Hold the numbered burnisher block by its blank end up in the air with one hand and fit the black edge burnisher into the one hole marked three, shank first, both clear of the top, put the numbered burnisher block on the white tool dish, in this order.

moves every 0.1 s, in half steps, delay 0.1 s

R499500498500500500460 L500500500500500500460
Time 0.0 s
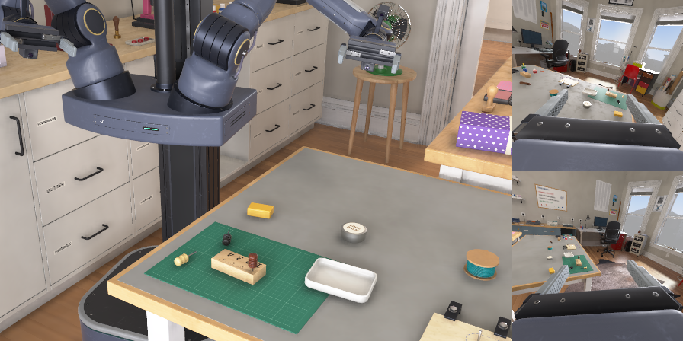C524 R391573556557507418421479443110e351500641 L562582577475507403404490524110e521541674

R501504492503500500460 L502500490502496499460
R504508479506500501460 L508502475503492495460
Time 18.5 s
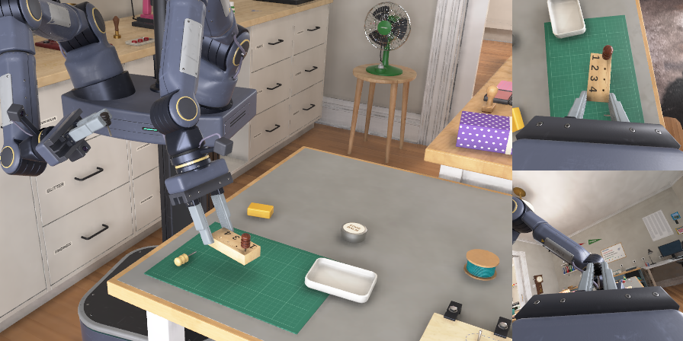C524 R434589500580450466475524406015e375554563 L485636479533589470430502429039e469524546

L492452525514538502500
L492458525513536500500
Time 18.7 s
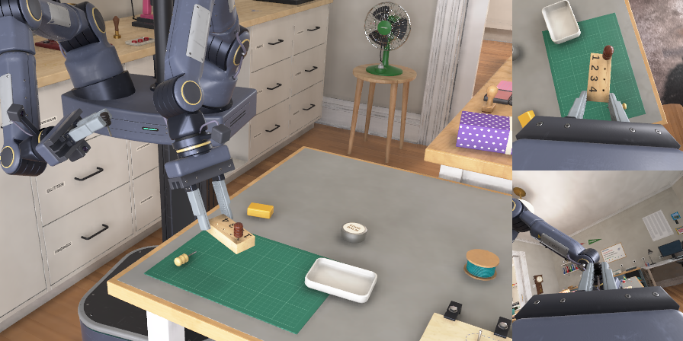C524 R433589500580450466475524406015e375554563 L484631481529591470421505439039e474519549

L490458523511538501500
L492456525511538501500
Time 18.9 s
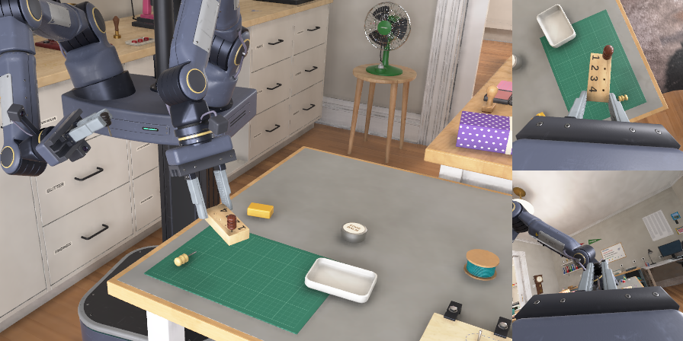C524 R433589500580450466475524406015e375554563 L483627483525592471414508450039e480516552

L491456528510538502500
L490456526510538502500
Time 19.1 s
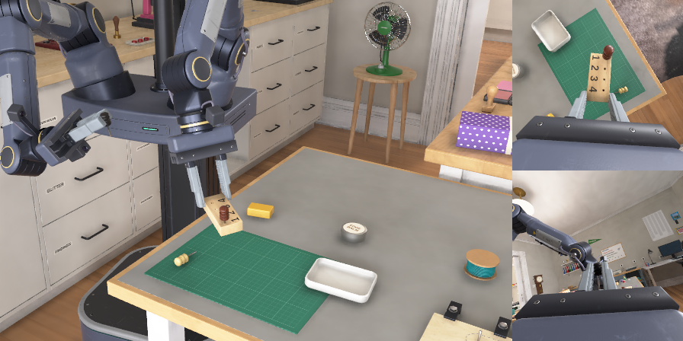C524 R433589500580450466475524406015e375554563 L482622486521594471408509463039e485513556

R501498502 L489458524510540502500
R513496497 L490456523508540501500
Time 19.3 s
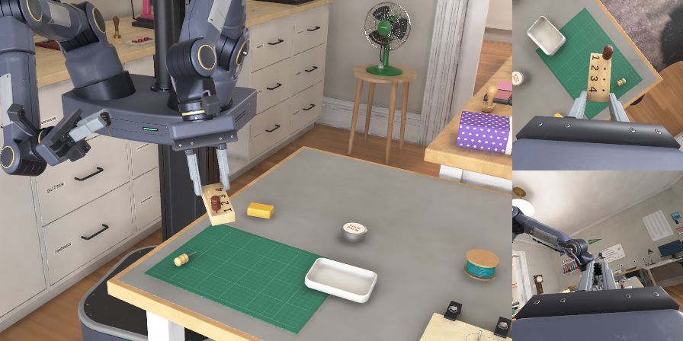C524 R434589500580450466475524406015e375554563 L481618488516595472403509476039e490510560

R532496492 L492456525507538502500
R563492486 L492458525505538503500
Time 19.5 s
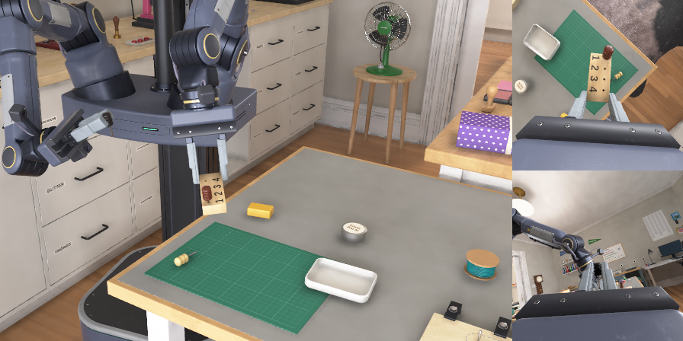C524 R435589499580450466475524406015e376554563 L480614490512595473401509491039e494509563

R586490480 L490458526504538502500
R601490475e562520494 L490456526504540502500
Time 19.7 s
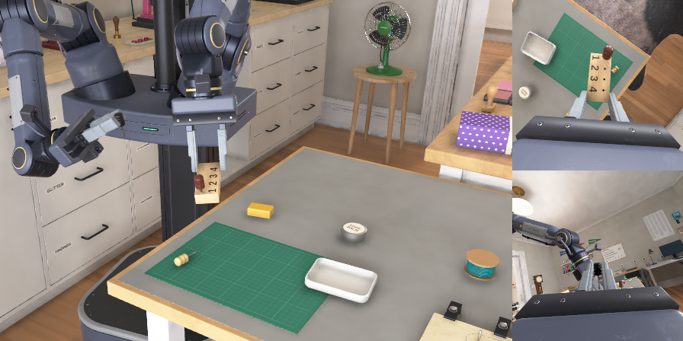C524 R443588497580450467476524406015e378555562 L480610493507596473400508504039e497507567

R597490474500502500500e565524494 L489458524503540503500
R582490478e552522497 L492462522503536503500
